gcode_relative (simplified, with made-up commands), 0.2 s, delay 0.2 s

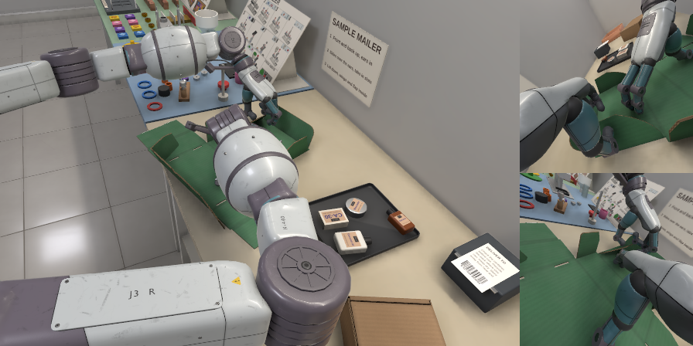R 803 11 -3, -2 10 -100, 90 44 3, 119, tips 22 -45 129, 30 160 130, 6 162 131. L 968 69 36, 4 -16 -99, -14 98 -16, 24, tips 26 -28 132, 25 -90 135, 9 -54 93. Base. Camera 285 -591 690, 53 51 -68, 73 -68 6

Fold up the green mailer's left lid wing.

T2 G91 G1 X-0.9 Y-0.5 Z-7.2 A0.0 B0.0 C0.0 S24.4
T2 M100 (thumb) -1.3 1.3 0.7
